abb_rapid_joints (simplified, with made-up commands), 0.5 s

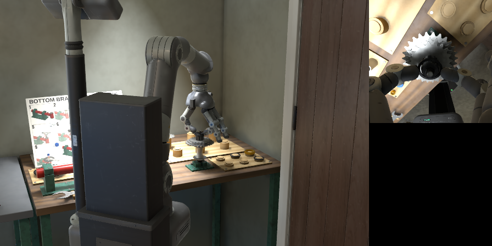R joints -1 14 3 95 -25 84 79, 576 26 140, 0 0 -100, -17 -99 0, 35, tips 0 -31 158, 30 102 172, 0 27 160, -30 102 172. Torso joints 561. Base. Camera -1137 -600 683, 89 36 -26, 37 -93 -1
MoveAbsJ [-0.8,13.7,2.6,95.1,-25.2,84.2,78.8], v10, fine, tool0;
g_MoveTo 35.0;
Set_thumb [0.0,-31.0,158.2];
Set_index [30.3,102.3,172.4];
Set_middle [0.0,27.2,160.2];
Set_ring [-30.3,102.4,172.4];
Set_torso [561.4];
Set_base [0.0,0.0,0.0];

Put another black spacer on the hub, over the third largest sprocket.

MoveAbsJ [-0.9,14.4,2.5,97.4,-23.8,80.4,80.3], v50, fine, tool0;
g_MoveTo 20.0;
Set_thumb [0.0,-28.0,157.2];
Set_index [30.3,101.6,172.6];
Set_middle [0.0,22.3,158.1];
Set_ring [-30.3,102.6,172.4];
Set_base [-0.1,0.0,0.0];
